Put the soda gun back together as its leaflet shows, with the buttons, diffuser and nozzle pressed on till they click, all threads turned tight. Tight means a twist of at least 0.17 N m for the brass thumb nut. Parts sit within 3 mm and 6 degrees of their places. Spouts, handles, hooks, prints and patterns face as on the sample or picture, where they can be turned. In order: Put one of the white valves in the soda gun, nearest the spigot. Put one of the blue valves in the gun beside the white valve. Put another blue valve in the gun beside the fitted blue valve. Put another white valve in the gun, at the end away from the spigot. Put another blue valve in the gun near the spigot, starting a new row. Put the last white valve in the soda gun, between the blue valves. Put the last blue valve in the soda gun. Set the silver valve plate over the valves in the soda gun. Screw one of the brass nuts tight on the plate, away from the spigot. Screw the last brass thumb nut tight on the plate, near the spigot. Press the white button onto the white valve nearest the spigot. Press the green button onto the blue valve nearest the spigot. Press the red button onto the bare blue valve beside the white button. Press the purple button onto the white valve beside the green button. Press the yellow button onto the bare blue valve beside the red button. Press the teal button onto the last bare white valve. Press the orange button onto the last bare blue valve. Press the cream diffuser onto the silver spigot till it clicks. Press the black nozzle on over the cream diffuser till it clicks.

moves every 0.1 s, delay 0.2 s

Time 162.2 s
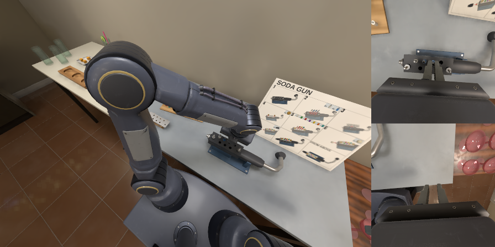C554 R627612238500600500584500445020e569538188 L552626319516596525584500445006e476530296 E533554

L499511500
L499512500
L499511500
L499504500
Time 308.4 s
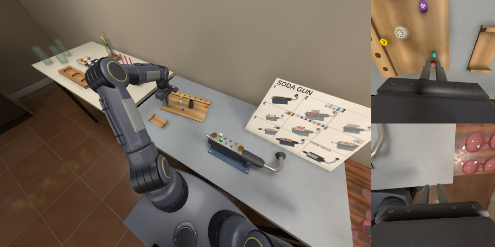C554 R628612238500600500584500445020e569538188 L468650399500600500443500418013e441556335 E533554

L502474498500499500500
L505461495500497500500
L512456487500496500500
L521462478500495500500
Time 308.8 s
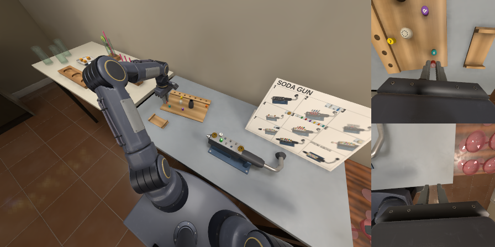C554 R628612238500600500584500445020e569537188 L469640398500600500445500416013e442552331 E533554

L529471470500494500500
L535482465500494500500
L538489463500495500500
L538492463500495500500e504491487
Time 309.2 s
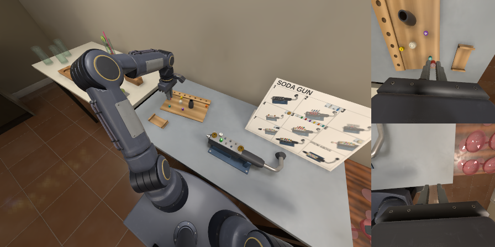C554 R628612238500600500584500445020e569537188 L481627386500600500452500412013e445544321 E533554

L538493462499494500500
L538493462499494500500
L538492462500495500500
L538492462500495500500
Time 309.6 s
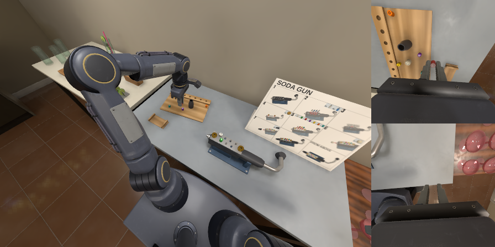C554 R628612238500600500584500445020e569537188 L498624370499600500460500408013e448540316 E533554

L538492463500495499500
L538492463499495499500
L538492462499494500500
L538493461500494500500
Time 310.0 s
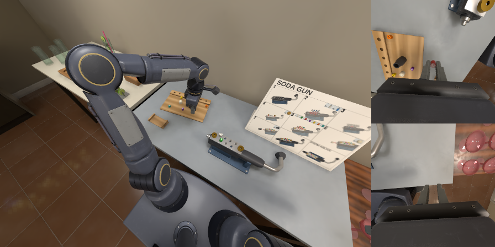C554 R628612238500600500584500445020e569537188 L515621354500600500467500406013e451538315 E533554

L537493463500495499500
L538493462500495499500
L538494462500495500500
L537496464500495500500
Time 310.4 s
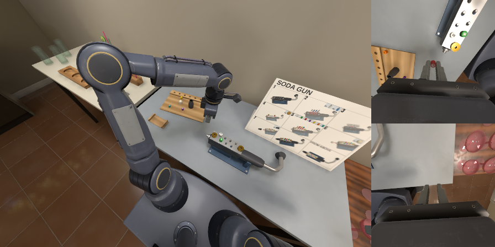C554 R628612238500600500584500445020e569538188 L532618337500600500475500403013e459538318 E533554

L531502469499496500500e526505512
L523511477499497499500e522506512
L514516486
L506514492
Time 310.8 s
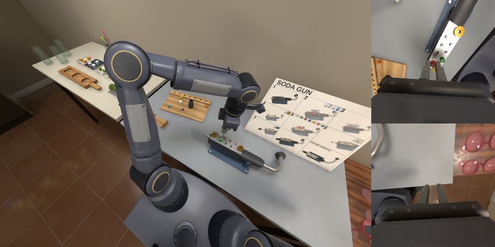C554 R628612238500600500584500445020e569538188 L545619324499600500481500402013e470540323 E533554

L501509497
hold
hold
hold
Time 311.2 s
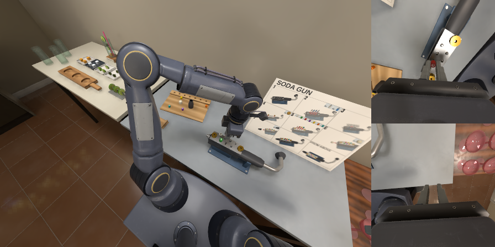C554 R628612238500600500584500445020e569537188 L547624322500600500481500402013e473541324 E533554

hold
hold
L498500500
hold
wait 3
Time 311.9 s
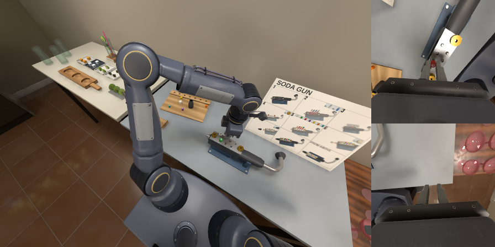C554 R628612238500600500584500445020e569537188 L547624322500600500481500402013e473541324 E533554

hold
hold
L498502500
L498504500
L498505500
L499504499
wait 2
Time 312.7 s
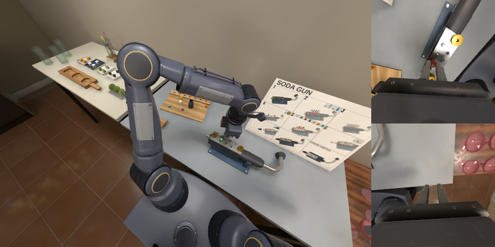C554 R628612238500600500584500445020e569537188 L547626322500600500481500402013e473541324 E533554

hold
L499505500
L499510500
L498511499
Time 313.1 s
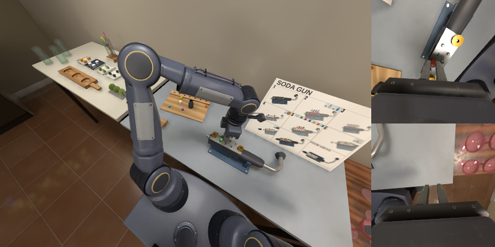C554 R628612238500600500584500445020e569537188 L547626322500600500481500402013e473542325 E533554

L498514500
L498515500
hold
hold
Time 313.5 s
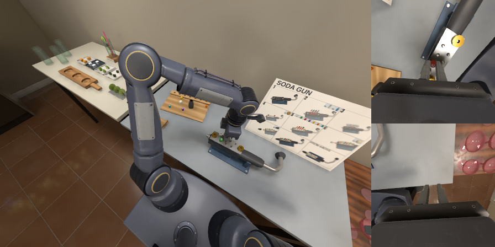C554 R628612238500600500584500445020e569537189 L547627322501600500481501402013e474542325 E533554

L498510500
L498505500
L498501500
L498499500
L498498500
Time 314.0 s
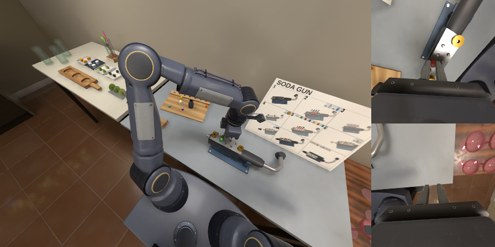C554 R628612238500600500584500445020e569537189 L547627322500600500481500402013e473542325 E533554

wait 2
L498498500500499501510
L498498500500499501509
L498498500501500500500
hold
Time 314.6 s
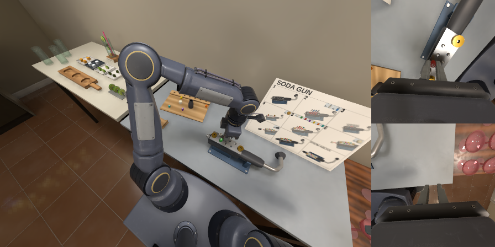C554 R627612238500600500584500445020e568537188 L547627322500600499482499402013e473542325 E533554

hold
hold
L500495499
L499487499
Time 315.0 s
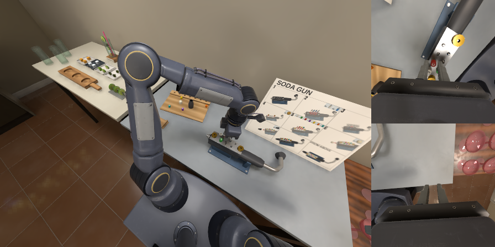C554 R628612238500600500584500445020e569537188 L547627322500600500482500402022e473541324 E533554

L495481504500501500500
L488477513500502500500
L480482524500504500500
L472494534500505500500
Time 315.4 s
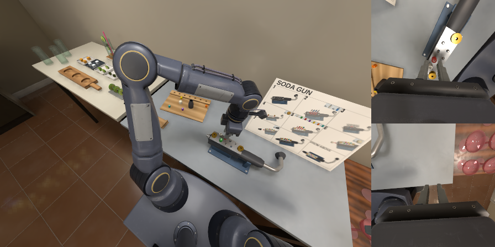C554 R627612238500600500584500445020e569537189 L545619325500600500480500402022e469540322 E533554

L467503540500506500500
L466505542500506500500
L467504542500506500500
L467504541500506500500
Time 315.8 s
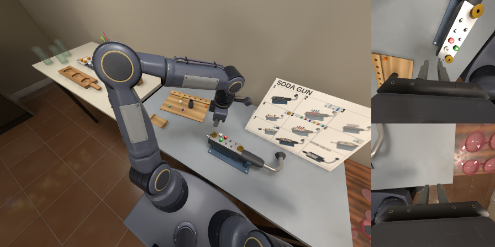C554 R628612238500600500584500445020e569537188 L532619341500600500472500404022e460539320 E533554

L467504540500506500500
L467504540501505500500e487506505
L467505541501505500500e488507507
L467505541500506500500
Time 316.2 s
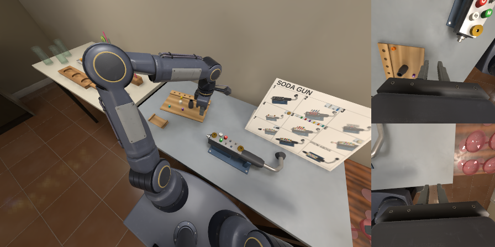C554 R628612238500600500584500445020e569537188 L518621360500600500464500407022e453541321 E533554

L468504540500506500500
L467505541501506500500
L471511535501506500500
L476519529501505500500
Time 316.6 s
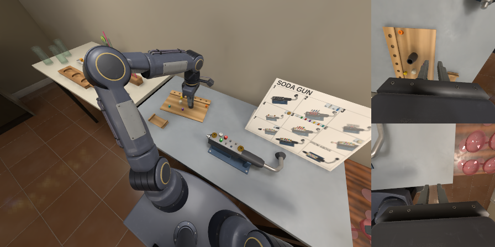C554 R628612238500600500584500445020e569538188 L504623378500600500456500410022e450544325 E533554

L483527520501504501500
L491531510500503501500
L495533505500502500500
L497531502
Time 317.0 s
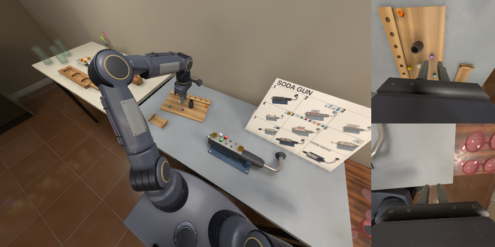C554 R628612238500600500584500445020e569537188 L497634387499600500450499413022e449550331 E533554

L498525501501501500500
L499517501
L499509501500501500500
hold
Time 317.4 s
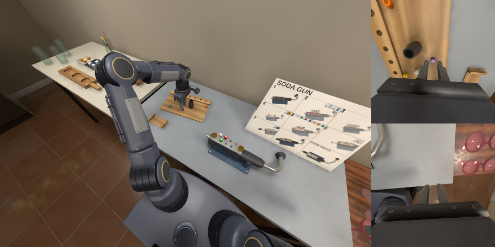C554 R628612238500600500584500445020e569538188 L496646388500600500448500414022e449553335 E533554

L499500499
hold
hold
hold
hold
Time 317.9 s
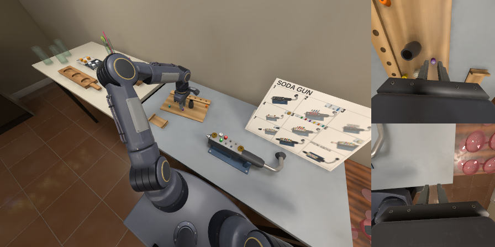C554 R628612238500600500584500445020e569538188 L496646388500600500448500415022e449554336 E533554

L500499499
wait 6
L500504499
L500508499
L499509499
L499506499
L499503498
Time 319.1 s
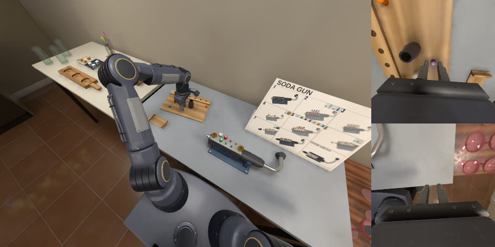C554 R628612238500600500584500445020e569537188 L496649388500600500448500415022e449555337 E533554

hold
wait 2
L500499500500500500478
hold
L500500499
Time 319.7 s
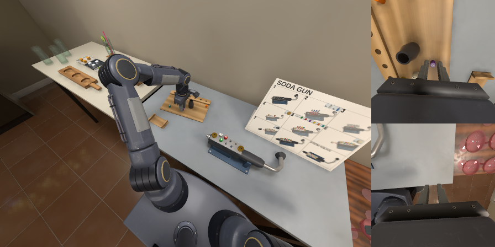C554 R628612238500600500584500445020e569537188 L496650388500600500448500415022e449555337 E533554

hold
hold
hold
L500495499
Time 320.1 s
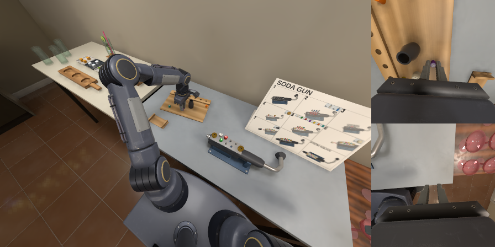C554 R628612238500600500584500445020e569538188 L496650388500600500448499415013e449555337 E533554

L500488499
L501477498501501500500
L502465495501503500500
L507460488500504500500
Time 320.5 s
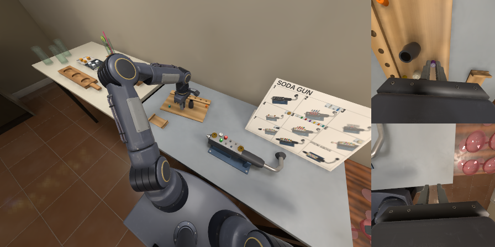C554 R628612238500600500584500445020e569538188 L496645388500600500447500415013e449553335 E533554

L513460480499506500500
L519467471500507500500e500487483
L524477464500506500500
L527486460499506500500
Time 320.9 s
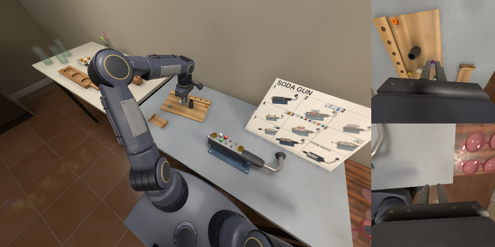C554 R628612238500600500584500445020e569537188 L502629380500600501440500420013e449546327 E533554

L529489459499506500500
L528490458500506500500
L528490458500506499500
L528490459500506499500
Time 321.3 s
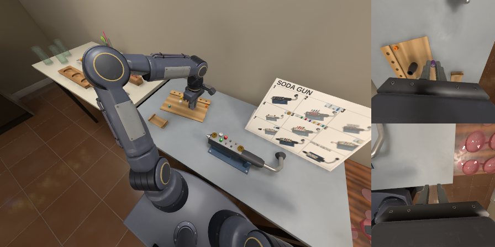C554 R628612238500600500584500445020e569537188 L514624362499600500433500425013e451542322 E533554

L527490459500506500500
L527491459499506500500
L529491458499506500500
L528493459500506500500
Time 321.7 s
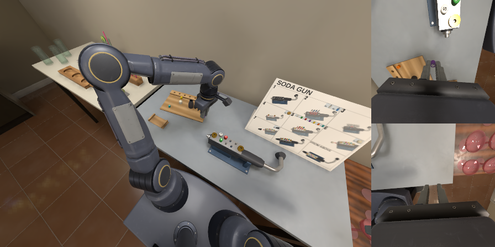C554 R628612238500600500584500445020e569537188 L526620344500600500427500432013e455540320 E533554

L528494459500506499500
L527496459499506499500
L526498461499506500500e523504510
L522504467500505500500e523505510
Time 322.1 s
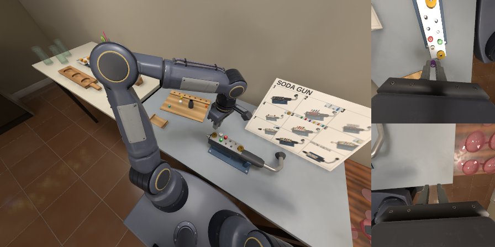C554 R628612238500600500584500445020e569538188 L539617327500600500421500439013e463540322 E533554

L516512476e520505508
L509515486500501499500
L503513493
L500509497
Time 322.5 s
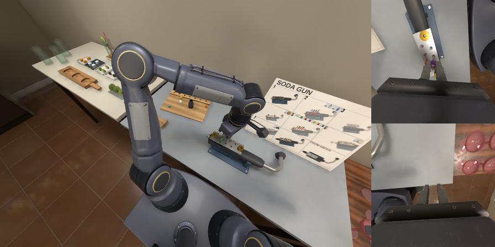C554 R627612238500600500584500445020e569537188 L546621316500600500418500442013e471542325 E533554

hold
L499500499
hold
hold
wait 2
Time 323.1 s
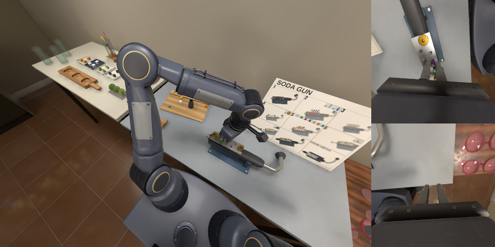C554 R628612238500600500584500445020e569538188 L547624315500600500418500443013e472542326 E533554

hold
hold
hold
L499500501
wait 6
L498501499
L498503498
L499504499
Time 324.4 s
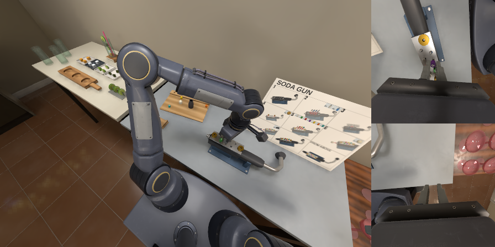C554 R628612238500600500584500445020e569538188 L547624315500600500418500443013e472542326 E533554

L499504499
hold
hold
hold
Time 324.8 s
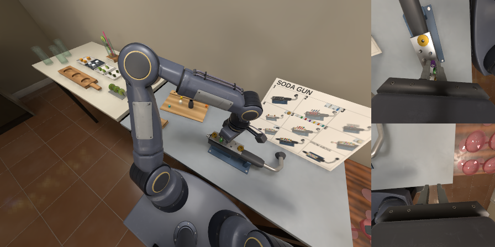C554 R628612238500600500584500445020e569538188 L546626315500600500418500443013e473543326 E533554

L499505499
L499510499
L499511499
L499514499
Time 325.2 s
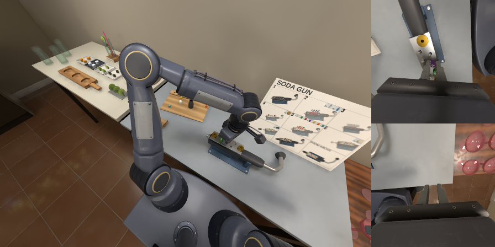C554 R628612238500600500584500445020e569537188 L547627315500600501418501443013e473543326 E533554

L499514499
hold
hold
hold
L499509499
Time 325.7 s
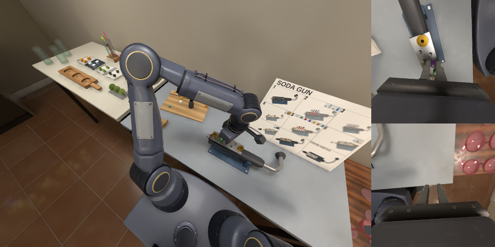C554 R628612238500600500584500445020e569537189 L547627315501600501418501443013e474543327 E533554

L499505499
L499501499
L499499499
L499498499
hold
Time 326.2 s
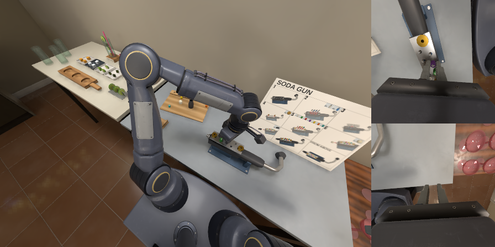C554 R628612238500600500584500445020e569538188 L546627315500600500418500443013e473543326 E533554

hold
L499498499500500500510
L499498499500500500509
hold
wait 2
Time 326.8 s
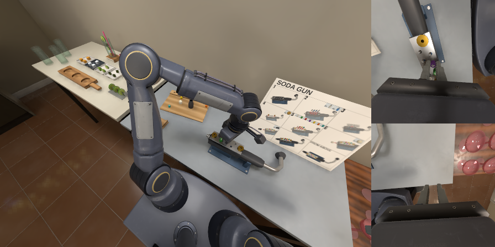C554 R627612238500600500584500445020e569538188 L546627315500600500418500443020e473543326 E533554

hold
L499495500
L499487499
L495481505
L490478516500499500500
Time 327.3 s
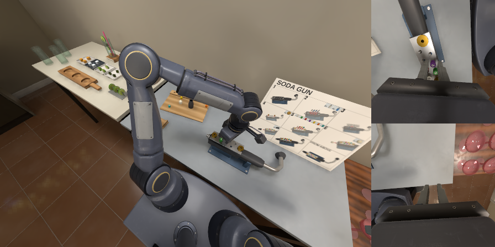C554 R628612238500600500584500445020e569538188 L547625315500600500418500443022e472542325 E533554

L483484528500497500500
L477496538500495500500
L475504545500495500500
L474507547500495500500
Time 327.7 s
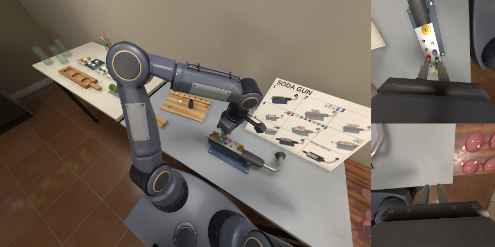C554 R628612238500600500584500445020e569538189 L541618324500600500420500440022e464541323 E533554

L473508547500495500500
L473509546500495500500
L474509546501494500500e489507508
L474510546501494500500
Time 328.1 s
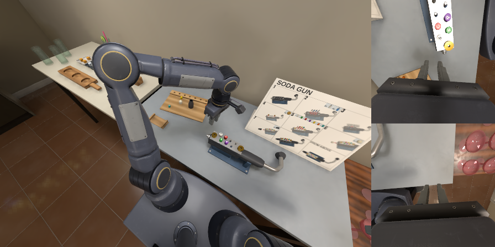C554 R628612238500600500584500445020e569538188 L531621345500600499425500434022e458542324 E533554

L475510545500495500500
L474510546500495500500
L474511546501495501500
L474510546501495500500
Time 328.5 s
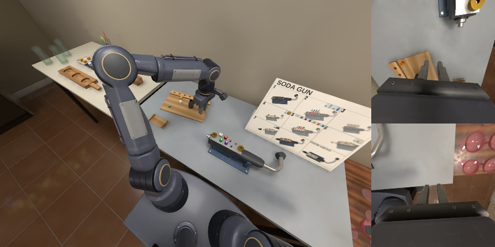C554 R628612238500600500584500445020e569538188 L520625365500600499430500428022e454546329 E533554

L474510546501495500500
L474510546501495500500
L475510545500495500500
L475510544500494500500
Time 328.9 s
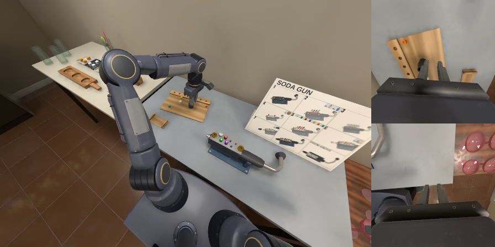C554 R628612238500600500584500445020e569538188 L509630386500600500436500423022e453552336 E533554

L475512543501495500500
L477515541501496500500
L481519534501496500500
L487522523e500522516
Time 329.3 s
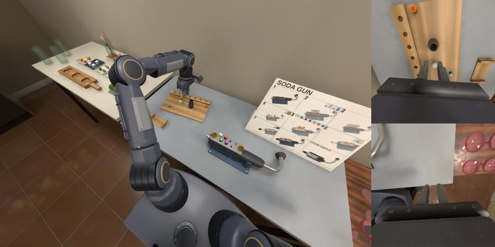C554 R628612238500600500584500445020e569538188 L498635405500600500442500418022e454561344 E533554

L492521513
L496516506
L499509502
hold
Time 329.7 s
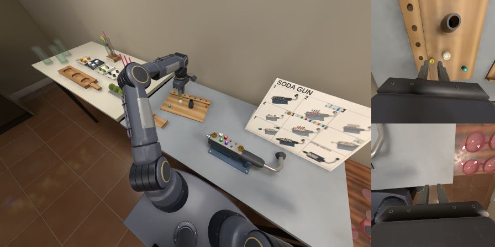C554 R628611238500600500584500445020e569538188 L493645414500600500444500417022e454569349 E533554

hold
hold
hold
hold
hold
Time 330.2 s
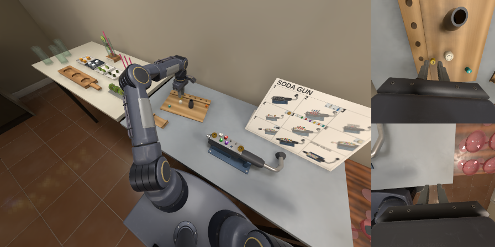C554 R628611238500600500584500445020e569538188 L493646415500600500444500417022e454569349 E533554

L500499499
hold
hold
L500499499
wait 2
L500504499
L500508499
L499509500
L499506500
L500503499
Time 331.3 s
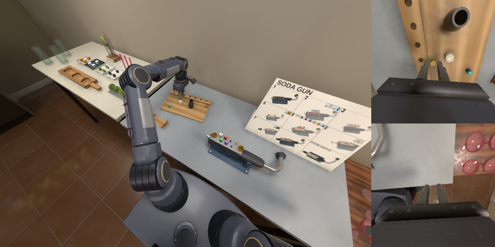C554 R628611238500600500584500445020e569538188 L494649415500600500444500417022e454570350 E533554

hold
hold
L500500499499500500478
hold
